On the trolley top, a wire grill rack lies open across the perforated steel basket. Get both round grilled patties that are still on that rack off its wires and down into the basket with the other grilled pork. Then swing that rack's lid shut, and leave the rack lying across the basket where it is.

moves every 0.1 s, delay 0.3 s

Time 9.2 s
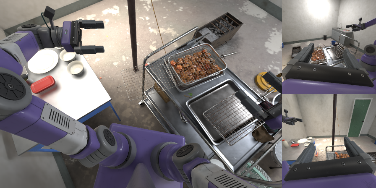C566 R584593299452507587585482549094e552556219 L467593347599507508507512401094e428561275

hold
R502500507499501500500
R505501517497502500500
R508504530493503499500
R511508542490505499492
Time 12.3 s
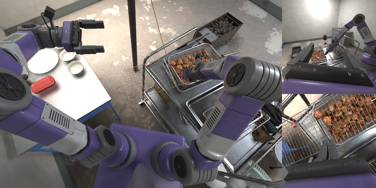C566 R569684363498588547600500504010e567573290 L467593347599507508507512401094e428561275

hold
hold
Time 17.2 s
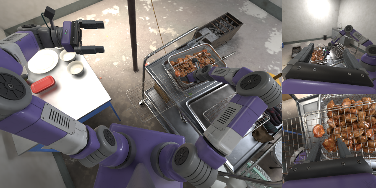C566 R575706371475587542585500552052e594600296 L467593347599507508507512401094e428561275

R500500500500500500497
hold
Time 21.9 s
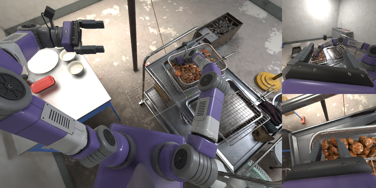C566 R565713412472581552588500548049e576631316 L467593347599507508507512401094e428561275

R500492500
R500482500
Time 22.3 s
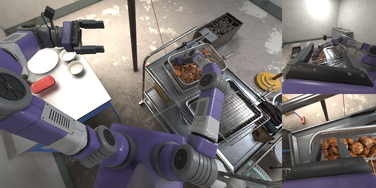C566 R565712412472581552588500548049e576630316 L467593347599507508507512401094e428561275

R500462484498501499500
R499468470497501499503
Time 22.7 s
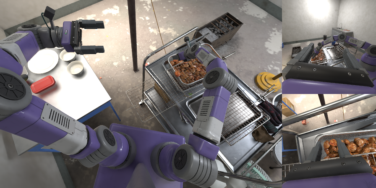C566 R565699411473581551588500547049e578621314 L467593347599507508507512401094e428561275

R499497449495501498500
R499499451496500498500
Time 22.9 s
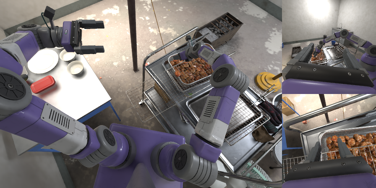C566 R565693403474583550589500546053e580610310 L467593347599507508507512401094e428561275

R499499461497500499500
R500500472498500499500
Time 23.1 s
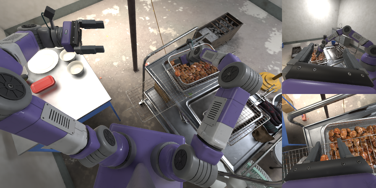C566 R564691393476585547589500545052e581600305 L467593347599507508507512401094e428561275

R499500485
R499500495499500500500
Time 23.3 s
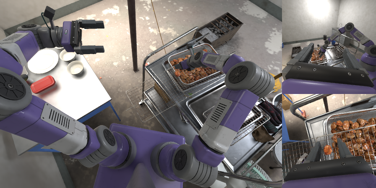C566 R564691383477586545589500545052e582593300 L467593347599507508507512401094e428561275

hold
hold
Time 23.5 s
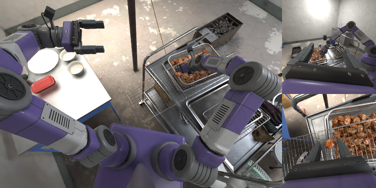C566 R564691378478587545589500545052e582589297 L467593347599507508507512401094e428561275

R500510501
R499520502
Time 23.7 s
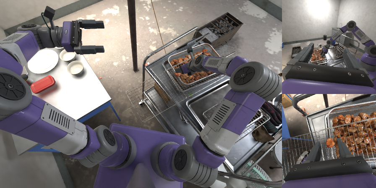C566 R564691377478587544589500545052e582588297 L467593347599507508507512401094e428561275

R498527502
R498529503500500500497
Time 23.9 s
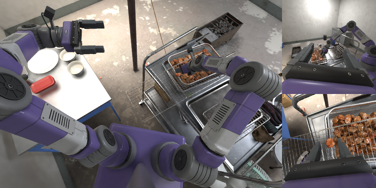C566 R564691377478587544589500545052e582588297 L467593347599507508507512401094e428561275

R498525502500500500507
R499518502
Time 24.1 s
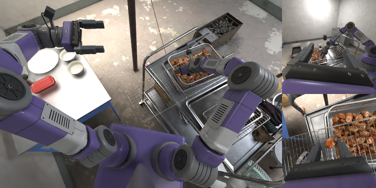C566 R564696378478587544589500545052e583591299 L467593347599507508507512401094e428561275

R500509500
R500502500
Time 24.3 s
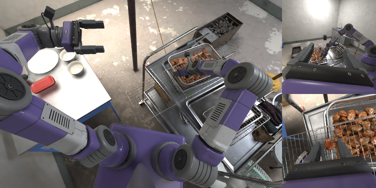C566 R563703378477587544589500545052e583595301 L467593347599507508507512401094e428561275

hold
R499500500500500500497
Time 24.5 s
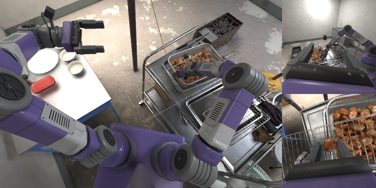C566 R563706378477587544589500545049e583599303 L467593347599507508507512401094e428561275

R500500500
hold
hold
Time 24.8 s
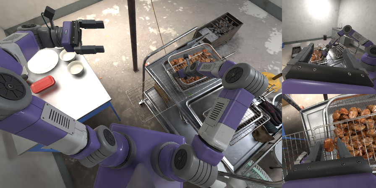C566 R563706378478587544589500545049e583599303 L467593347599507508507512401094e428561275

R500500500500500500497
hold
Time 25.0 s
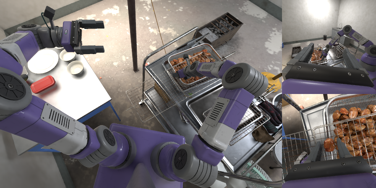C566 R563706378478587544589500545046e583599303 L467593347599507508507512401094e428561275

R500500500500500500497
hold
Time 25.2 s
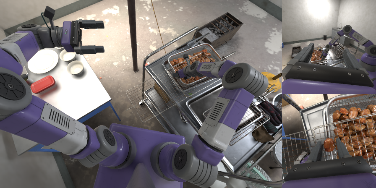C566 R563706378478587544589500545043e583599303 L467593347599507508507512401094e428561275

R500500500500500500497
hold
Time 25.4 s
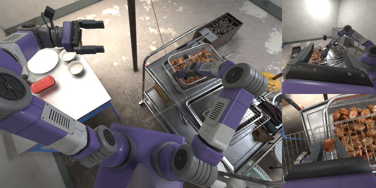C566 R563706378478587544589500545040e583599303 L467593347599507508507512401094e428561275

R500500500500500500497
hold
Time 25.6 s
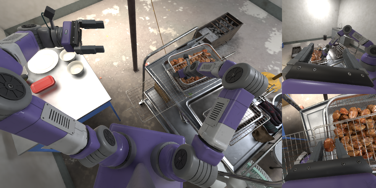C566 R563706378478587544589500545037e583599303 L467593347599507508507512401094e428561275

R500500500500500500497
hold
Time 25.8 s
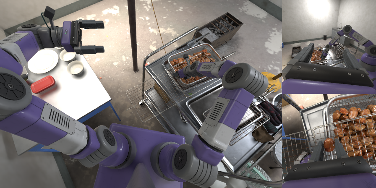C566 R563706378478587544589500545035e583599303 L467593347599507508507512401094e428561275

R500500500500500500497
R500500500500500500497
R500500500500500500497
hold
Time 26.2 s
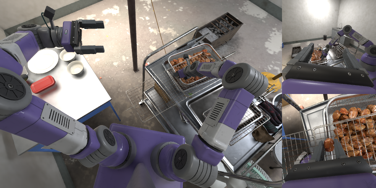C566 R563706378478587544589500545033e583599303 L467593347599507508507512401094e428561275

R500500500500500500497
R500499500
R500491500
R500481503
R503474514500502500500e495489497
R505473528500503500500e491497503
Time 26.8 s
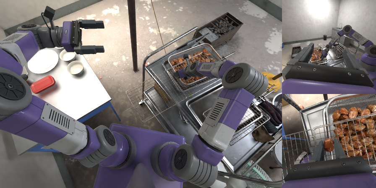C566 R563706378478587544589500545033e583599303 L467593347599507508507512401094e428561275

R508483543500505500500e486511514
R509495551500507500500e483526523
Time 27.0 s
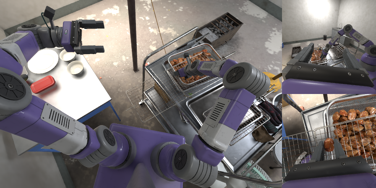C566 R563702379478587544589500545033e582596302 L467593347599507508507512401094e428561275

R509501555500507500500
R509502553501506500500
